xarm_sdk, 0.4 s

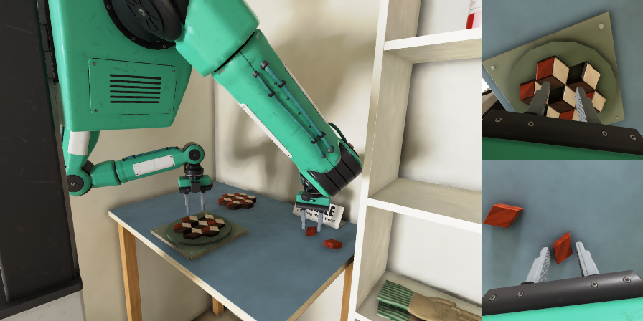R 635 -82 28, 1 1 -100, -53 85 0, 42. L 335 212 77, 1 1 -100, 93 -38 0, 42. Camera -94 -607 452, 60 77 -21, 79 -62 0
right.set_servo_cartesian([635.2, -81.6, 28.3, 179.8, 0.6, -148.0])
right.set_gripper_position(323)
left.set_servo_cartesian([335.3, 211.9, 76.5, 179.8, -0.5, 67.7])
left.set_gripper_position(323)

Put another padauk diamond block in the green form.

right.set_servo_cartesian([634.9, -80.6, 28.6, 179.8, 0.5, -148.0])
left.set_servo_cartesian([312.9, 315.2, 83.7, 179.9, -0.5, 67.7])
